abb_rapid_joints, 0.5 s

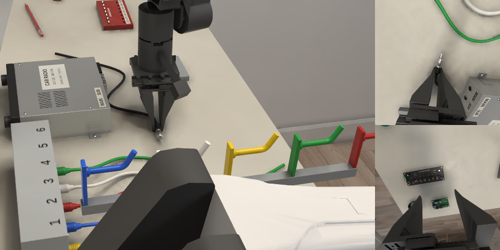R joints 0 27 72 83 89 0, 398 -297 917, -4 1 -100, 0 100 1, 75. L joints -17 20 106 55 88 68, 382 351 813, -1 -4 -100, -100 7 1, 12. Camera 161 -499 1415, 25 79 -56, 96 -27 6
T_ROB_R: MoveAbsJ [0.3,27.3,71.9,83.3,89.5,0.3], vmax, fine, tool0;
T_ROB_R: g_MoveTo 75.0;
T_ROB_L: MoveAbsJ [-17.3,20.1,106.5,54.6,87.9,68.5], vmax, fine, tool0;
T_ROB_L: g_MoveTo 11.6;

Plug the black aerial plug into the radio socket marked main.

T_ROB_L: MoveAbsJ [-15.8,23.3,97.6,60.9,88.7,37.7], vmax, fine, tool0;
T_ROB_L: g_MoveTo 1.6;
